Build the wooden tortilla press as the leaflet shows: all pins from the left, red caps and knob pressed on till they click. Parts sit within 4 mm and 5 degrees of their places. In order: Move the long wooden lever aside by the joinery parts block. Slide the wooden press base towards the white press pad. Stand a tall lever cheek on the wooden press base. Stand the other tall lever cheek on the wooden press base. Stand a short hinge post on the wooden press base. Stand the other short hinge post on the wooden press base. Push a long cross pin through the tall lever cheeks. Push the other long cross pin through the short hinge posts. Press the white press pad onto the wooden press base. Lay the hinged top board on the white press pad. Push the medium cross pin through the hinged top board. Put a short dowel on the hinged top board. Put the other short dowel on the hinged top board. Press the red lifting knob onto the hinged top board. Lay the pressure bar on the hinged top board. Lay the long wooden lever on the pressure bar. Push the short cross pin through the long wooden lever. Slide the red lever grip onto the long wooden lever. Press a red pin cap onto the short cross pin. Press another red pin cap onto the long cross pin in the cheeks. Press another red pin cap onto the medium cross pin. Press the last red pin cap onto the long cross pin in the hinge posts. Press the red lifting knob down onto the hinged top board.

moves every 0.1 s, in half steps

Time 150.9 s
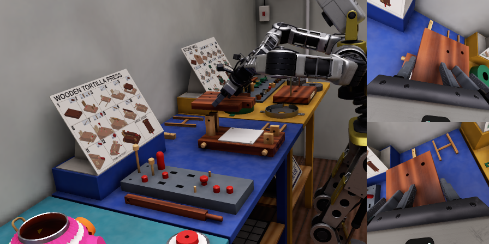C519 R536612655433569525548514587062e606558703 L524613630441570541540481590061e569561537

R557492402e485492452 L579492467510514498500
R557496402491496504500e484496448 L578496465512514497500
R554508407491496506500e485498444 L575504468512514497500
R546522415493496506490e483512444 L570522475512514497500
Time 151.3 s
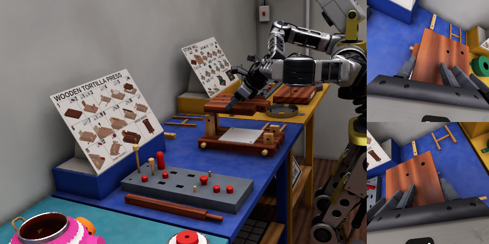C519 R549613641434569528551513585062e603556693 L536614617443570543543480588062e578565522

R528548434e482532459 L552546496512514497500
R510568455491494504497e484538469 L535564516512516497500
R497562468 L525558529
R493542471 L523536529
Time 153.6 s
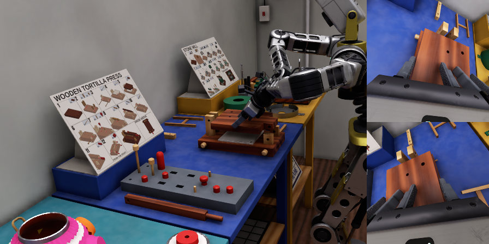C519 R554629637434569530552513584059e599564686 L540630612444569545545480587062e581573518

hold
R490496474489492507500 L521494530510510498500
R489504478487488507500 L520500534506508499500
R487514480485488506500 L521508536505506497500
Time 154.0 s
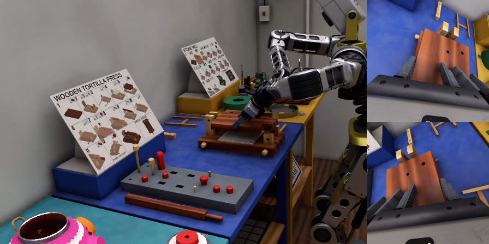C519 R554630637434569529551514585062e599565687 L540631612443569544545482588062e580573519

R489518478487490505504 L521514536507506496500e480500521
R492520473489490507500 L522518532e485500516
R491520471 L521518530510510498500e490506509
R491520471 L521520530
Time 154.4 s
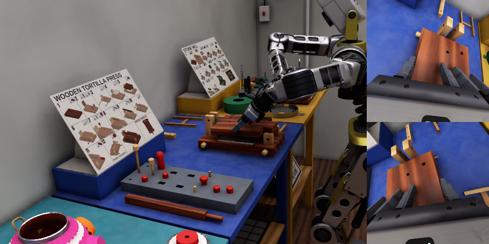C519 R553636638433569526550516585062e599568688 L540636613442570542543483589061e577574522

R491520471 L521520530
R493516471 L521516530
R493510471 L523510529
R493504471 L521504530
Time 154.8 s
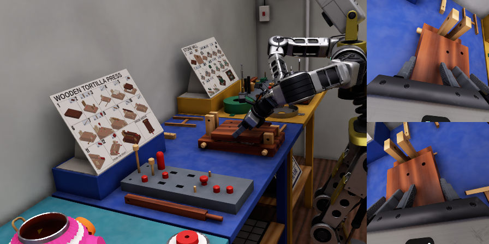C519 R553641638433570526550515585062e598572688 L540642613442570542543483589061e576576523

hold
hold
hold
R501490487e502492510 L513490513
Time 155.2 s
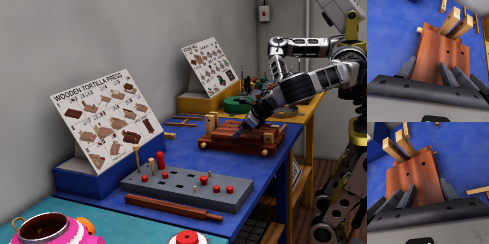C519 R553642638433569526550516585062e598572688 L540642613442570542543483589061e576577523

R509490502e506488523 L506490499
R507490503 L503490497
R502494501 L502494500
R501498504 L500498498500500500510
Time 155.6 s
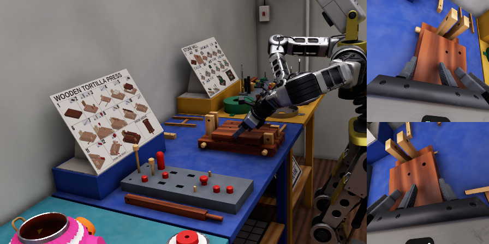C519 R554641638431569521546520586056e599571691 L540641612445569547547479586056e579576520

hold
R503498505 L499498494
R504498507 L496498493502500500490
hold
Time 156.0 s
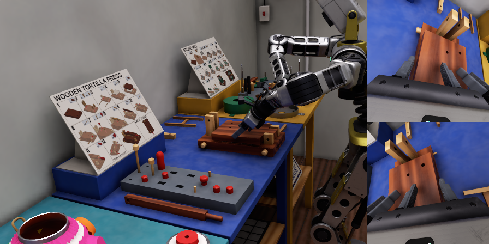C519 R555640639431569521547520586056e599570692 L540641611445569547547478586065e580576519

hold
hold
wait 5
R501506498498500499500 L502506501498500500500
R501512496 L503510503496500501500
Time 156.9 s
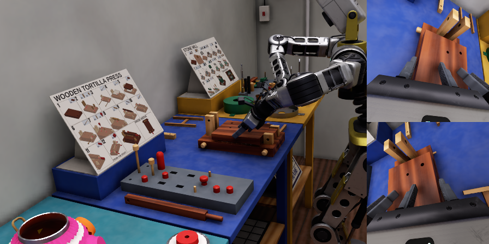C519 R555641639431569521547521586056e599571692 L540641611445569547547479586056e580577519

R499508496 L501508504
R497502497 L500502502
R497500497 L503500503
R497500495 L503500505
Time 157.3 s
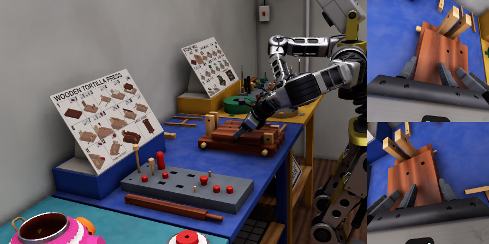C519 R555642638431570521547521586056e599572692 L541642612445569546547480586056e579577520

R497500495 L503500505
R497500495 L504498507
R496500493 L504498509
R496500491 L507498511
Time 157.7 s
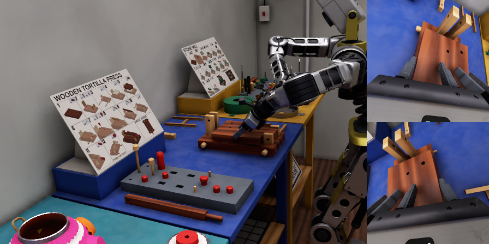C519 R554642638432570522547520586057e599572691 L541642612444570545546481587057e578577521

L507498511
hold
R496498491
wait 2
R494498491 L505498511503502497500
R492498492497496503500 L504498509
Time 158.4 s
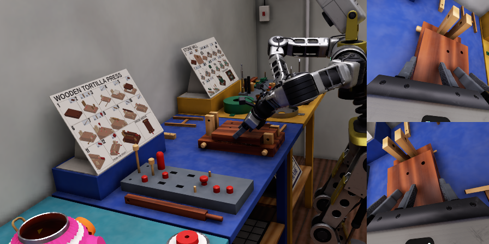C519 R554642638432570522548519586058e599572690 L541642612443570544545481587058e578577522

R491498490 L504498509504502499500
L504498509504502499500
R493498489495496503500
hold
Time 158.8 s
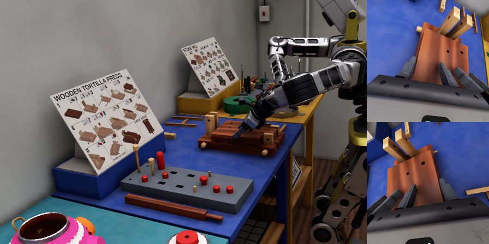C519 R554642638432570522547519586058e599572690 L540642612443570544544481588058e578577522

hold
R499498494 L503498505
R500498500 L500498500
R500498500 L500498498
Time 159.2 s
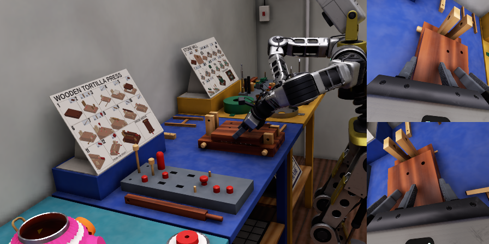C519 R554642638431569521546520586056e599572691 L540642612444570545545480587056e578577521

R500498500498498500500 L500498498502500500500
R500500502
R502500501 L499500496
R503500505 L497500495
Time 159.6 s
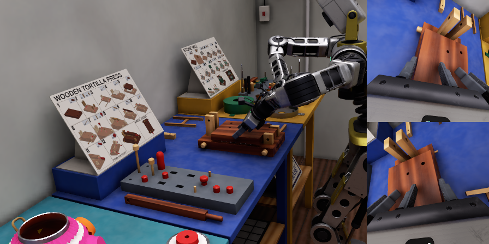C519 R554642638431570519546521586056e599572692 L540642612444569545545480587056e579577520

R503498505 L497498495
R501498504e500494502
Re500494500 L500500498
R500500500
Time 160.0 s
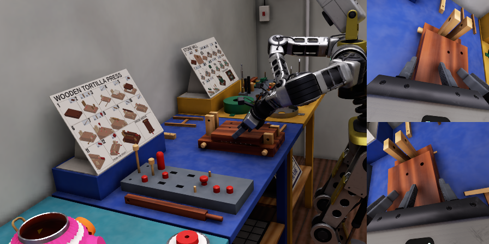C519 R554641639431569519546521586056e599571693 L540641611444569545545480587056e579577520

hold
hold
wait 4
L500482500
L500462500498500500500
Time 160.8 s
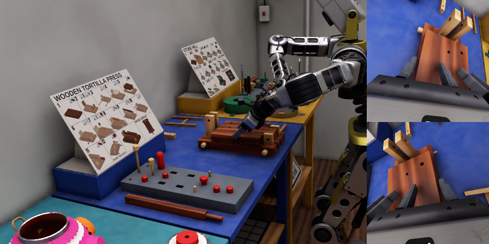C519 R554641639431570519546521586056e599571693 L540640611444569545545480587056e580576519

L500454502
R500498500 L496456501495500503500
R500482500 L476452487484510512500
R500464500502502500500 L455448474471524523500e514470490
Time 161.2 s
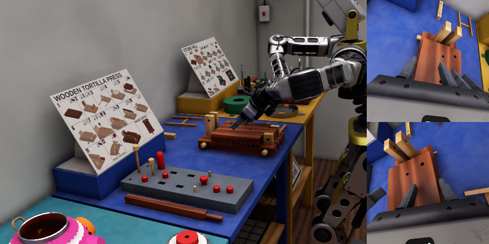C519 R554640639431569519545521587056e600570693 L538630610442570543548487587056e581572518

R500456500 L433460458453536536500e513476493
R498454500503500497500e507466503 L416476450440544543500e507492494
R491448504506486490500e513456520 L409484445434546544500e505500495
R483442506508466482500e522450540 L409484445432546545500e502502500
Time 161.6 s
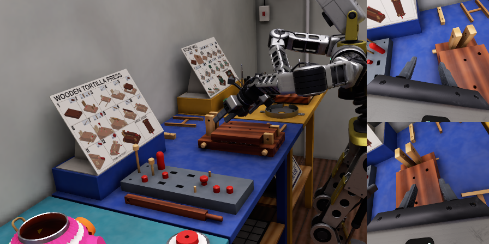C519 R554630639432571519543517589056e601563695 L521624600434567534568535564056e583569517

R478450511511446475500 L409484445430546541500
R474460512512434473500 L409484445427544538500e493502506
R472466513511426477500 L411484447426542536500e492496508
R472468513508424482500 L415486446428540533500e487500513
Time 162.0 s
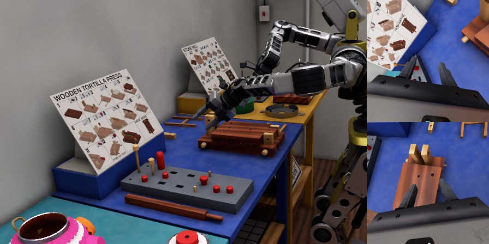C519 R549621642441581500508506599056e608556707 L504621590426562524567572518056e582569518

R474470512504426489500 L416484450427538532500e487498513
R474470512501426494500 L418486449427536530500e482500519
R474470512500424498500 L416486450426534528500e480498521
R474466512497424503500 L416484450424534526500e479498523
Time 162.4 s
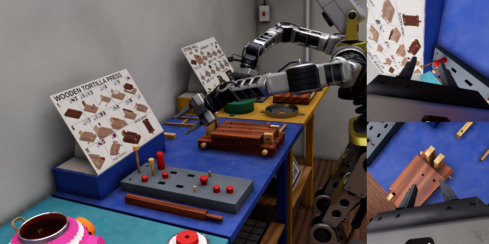C519 R543613645458585470449505586056e612560716 L483617577417554513542577452056e579569521

R474466512494422510500e496570517 L416484448419532523500e476500528
R474466512489422515500 L413482446417532522500e474504531
R478472513488434517500 L410486447415530522500e468504540
R483476508490450517500 L407490446414528520500e466512547
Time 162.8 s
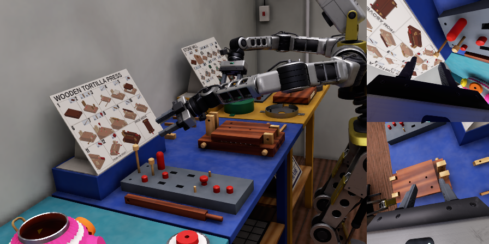C519 R538606648473579445412503547056e611572718 L464614566410544503515538409056e573569529

R490486502495470512500 L420502457429520515500
L440518473457512508500
R500500500 L464520488479506505500
R500500500500500500500
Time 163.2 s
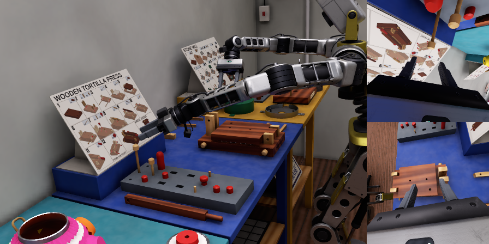C519 R536604648477576439406500535056e610574717 L451616559407538498503502400056e567572538

hold
hold
L500500500500500500494
hold
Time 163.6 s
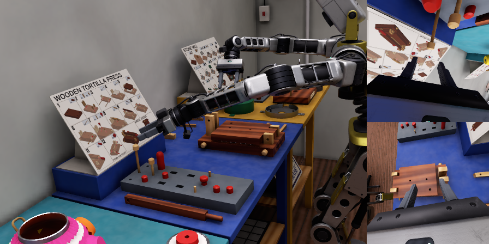C519 R536604648477576439406500535056e610574717 L450616559407537498503502400050e566573538

hold
hold
L492516500502500500500
L482530500
L476542502502500500500
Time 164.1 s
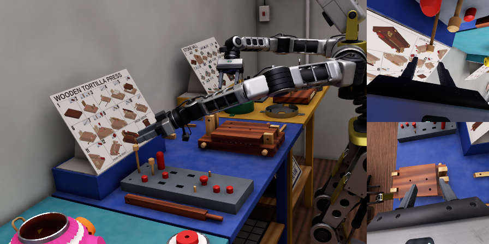C519 R536604648477576439406500535056e610574717 L449619559407537498503503400050e565575541

L475540500
L479534499
L485522499
L494510501
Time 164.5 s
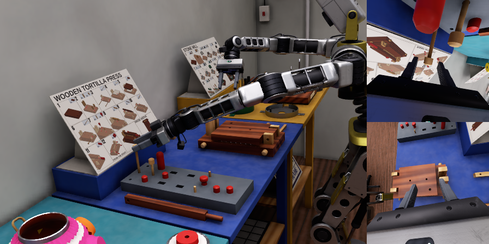C519 R536604648477576439406500535056e610574717 L444626559407537498503503400050e562582549

L498502500
hold
hold
L500500500500500500460
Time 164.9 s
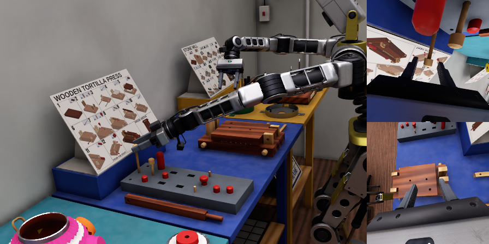C519 R536604648477576439406500535056e610574717 L444627559407537498503503400050e562582549

L500500500500500500460
L500500500500500500460
L500500500500500500480
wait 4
L500478500
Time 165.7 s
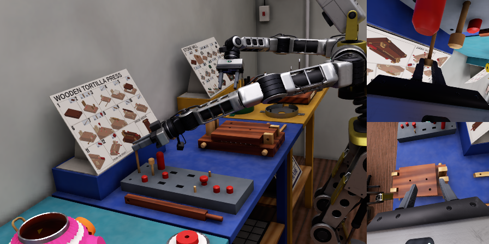C519 R536604648477576439406500535056e610574717 L444627559407537498503503400020e562582549

L500456498
L501446498e506468482
L501444498e510474479
R500500500 L501430498505500497500e506464482
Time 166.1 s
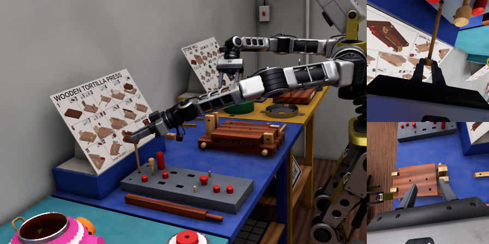C519 R536604648477576439406500535056e610575717 L444616559407537498503503400020e563576546

L508420498512498489500e510456481
L540428503523494474500e523456458
L578448506534492461500e536452436
L609472509537490456500e550460423
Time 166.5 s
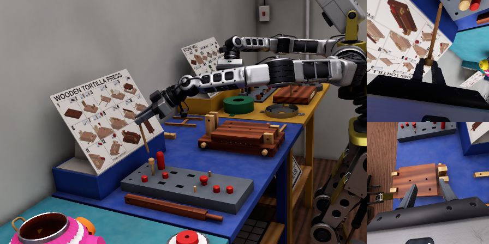C519 R536604648477576439406500535056e610575717 L452601559415552502509519402020e568566537

L626494509533488457500e555476421
L629506509529486458500e553490430
L629508507529486458500e551498439
L629510507529484458500e547502448
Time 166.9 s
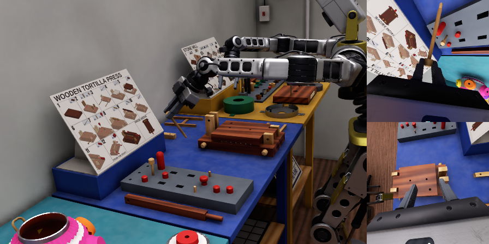C519 R536604648477576439406500535056e610575717 L479601561433574510526535410020e580563522

L629512509527482457500
L629524509524480455500
L627534507524480453500
L620550505522478452500
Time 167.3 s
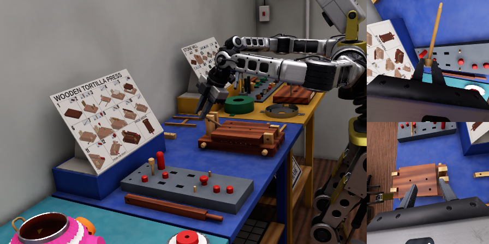C519 R536604648477576439406500535056e610575717 L507605563458589518550539423020e589566512

L612566506520476452500
L604582506518476453500
L596590504516478453500
L591594503513478452500
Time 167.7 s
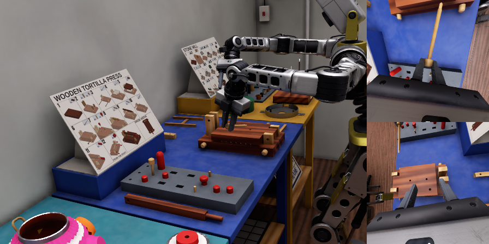C519 R536604648477576439406500535056e610574717 L527618564482595525570530436020e595573507

L588596506512476454500
L584596507508478457500
L578592508507482459500
L556576509504488472500
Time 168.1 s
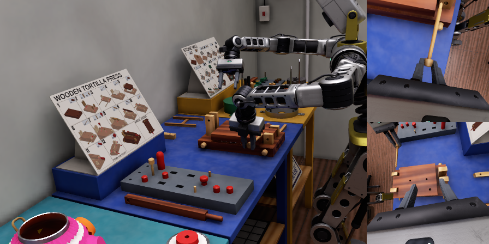C519 R536604648477576439406500535056e610574717 L546639565509594532586508450020e598577506

L533556509501494485500
L514528505
hold
hold
hold
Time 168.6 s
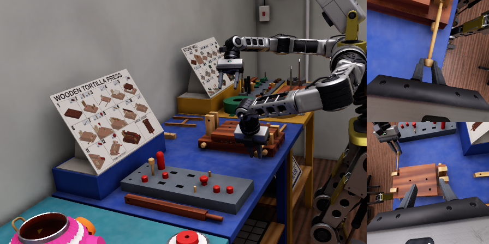C519 R536604648477576439406500535056e610574717 L552649567517593533589500454020e597578506

L500500500
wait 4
L500500500502498500500
L501498504
L503498505
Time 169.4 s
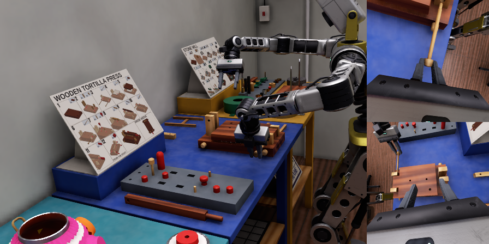C519 R536604648477576439406500535056e610574717 L552648567517592534589500455020e597578506

L504498509
L504500509
L507500511
L507500511
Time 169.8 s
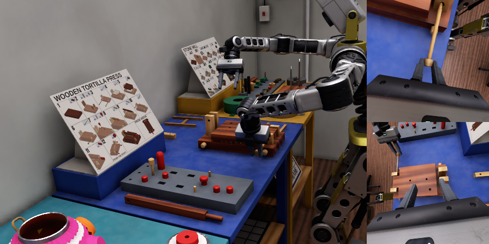C519 R536604648477576439406500535056e610574717 L553648569517592534589500455020e597578506

L505500511
L504500509
L506500509
L506500509
